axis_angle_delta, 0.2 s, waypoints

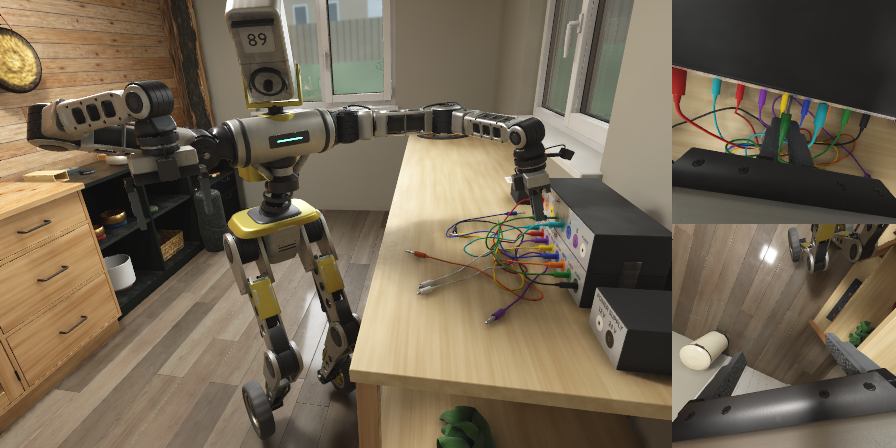R 314 -344 260, 0 0 -100, 0 100 0, 110. L 555 452 125, 17 18 -97, 72 -70 0, 12. Base. Camera 1064 -433 507, -80 47 -38, 53 85 -6

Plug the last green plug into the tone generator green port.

right position: 0.0 0.0 0.0
left position: 0.9 1.0 0.0; rotation: -0.69 0.50 -0.52 0.3; gripper: 0.0
base: 0.0 0.0 0.0
